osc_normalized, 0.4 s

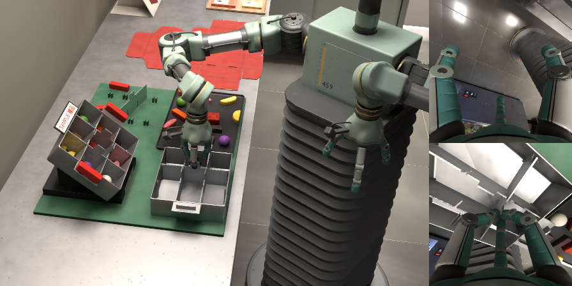R 460 -237 87, 2 2 -100, -82 -58 -3, 0, tips 0 -9 146, 5 4 145, -5 4 146. L 418 235 310, 0 0 -100, 0 -100 0, 142, tips 0 82 147, 71 -41 147, -71 -41 147. Base. Camera 1588 746 1259, -63 -51 -59, -65 76 4

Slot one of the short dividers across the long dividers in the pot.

[-0.002, -0.003, -0.005, 0.000, 0.000, 0.000, 1.00, 0.000, -0.146, 0.089, 0.178, 0.096, 0.137, -0.179, 0.095, 0.142, 0.000, 0.000, 0.000, 0.000, 0.000, 0.000, -1.00, 0.000, 0.000, 0.000, 0.000, 0.000, 0.000, 0.000, 0.000, 0.000, 0.000, 0.000, 0.000]
